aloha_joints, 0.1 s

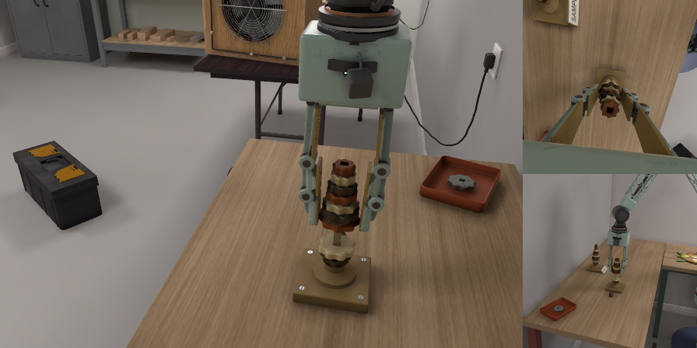R joints -27 37 110 0 33 -62, 668 331 958, 0 0 -100, -100 0 0, 56. Torso joints 151. Base. Camera 690 -229 1323, -20 85 -49, 97 23 0
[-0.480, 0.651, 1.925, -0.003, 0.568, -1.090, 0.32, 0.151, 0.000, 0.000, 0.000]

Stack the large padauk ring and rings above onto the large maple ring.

[-0.480, 0.677, 1.935, -0.003, 0.529, -1.090, 0.30, 0.151, 0.000, 0.000, 0.000]
